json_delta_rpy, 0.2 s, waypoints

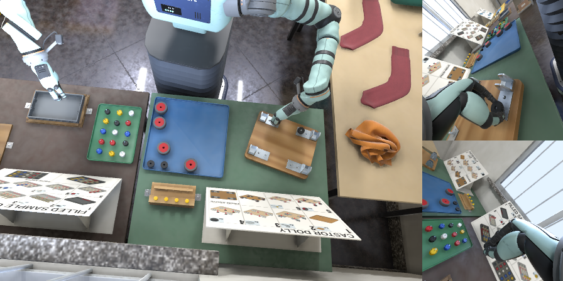R 468 -300 219, 15 10 -98, 81 57 18, 0, tips 12 34 104, 18 42 105, 4 41 105. L 294 419 40, 0 0 -100, -72 70 0, 11, tips 13 -23 104, 13 -58 105, 6 -36 60. Base. Camera 794 206 1065, -33 -2 -94, -22 97 6

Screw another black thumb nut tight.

{"right": {"position": {"x": 1.3, "y": 0.9, "z": -0.3}, "rotation": {"roll": 0.1, "pitch": 0.3, "yaw": -0.7}, "thumb": {"thumb_x": 0.4, "thumb_y": 3.8, "thumb_z": -1.2}, "index": {"index_x": -0.3, "index_y": -2.6, "index_z": -0.6}, "middle": {"middle_x": 0.0, "middle_y": -0.6, "middle_z": -0.2}}, "left": {"position": {"x": 0.9, "y": 0.3, "z": -0.2}, "rotation": {"roll": -0.1, "pitch": 0.0, "yaw": -26.4}, "grip": 0.00, "thumb": {"thumb_x": 0.4, "thumb_y": -3.8, "thumb_z": -0.5}, "index": {"index_x": 0.6, "index_y": 5.5, "index_z": -0.8}, "middle": {"middle_x": 0.0, "middle_y": 0.0, "middle_z": -2.9}}, "base": {"forward": -0.1, "left": 0.0, "turn_left": 0.1}}
